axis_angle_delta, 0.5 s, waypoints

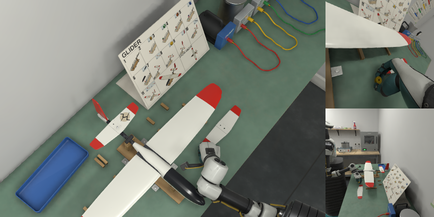R 332 -367 16, 0 0 -100, 47 -88 0, 17, tips 15 30 124, 24 61 125, 6 63 125, -10 43 56, -22 42 51. Base. Camera 288 134 1441, 18 -39 -90, -87 -48 3

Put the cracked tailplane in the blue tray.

position: 0.0 0.0 0.1; gripper: 7.0; thumb: 0.0 -2.6 0.0; index: 0.0 2.8 0.0; middle: 0.0 2.7 0.0; ring: 0.0 -0.3 0.7; little: 0.0 -0.2 0.5
base: 0.0 0.0 0.0
